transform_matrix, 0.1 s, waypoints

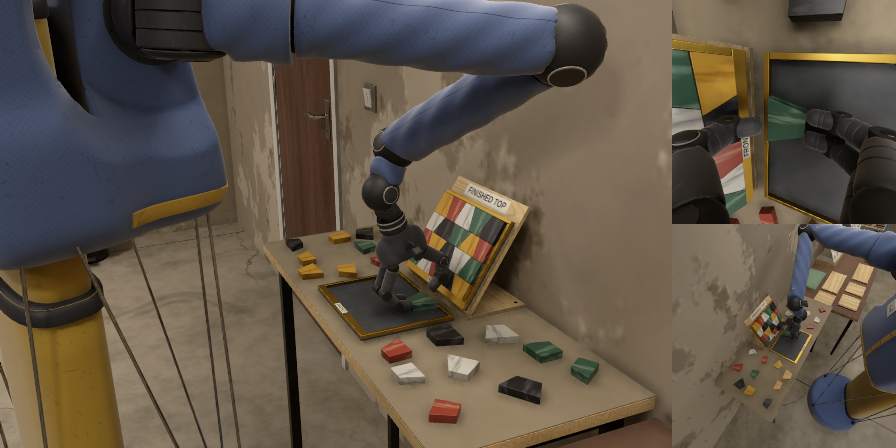R 566 -243 31, 32 -11 -94, -89 32 -33, 51, tips 0 -38 161, 15 35 162, -15 35 162. Base. Camera -412 -1162 669, 60 73 -33, 76 -64 -4
matrix: -0.338 -0.887 0.315 0.566 -0.941 0.318 -0.112 -0.243 -0.001 -0.334 -0.942 0.031; gripper: 0.051; thumb: 0.000 -0.038 0.161; index: 0.015 0.035 0.162; middle: -0.015 0.035 0.162
base: 0.000 0.000 0.000

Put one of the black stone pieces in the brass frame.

matrix: -0.337 -0.887 0.316 0.568 -0.941 0.318 -0.113 -0.243 0.000 -0.336 -0.942 0.031; gripper: 0.050; thumb: 0.000 -0.038 0.160
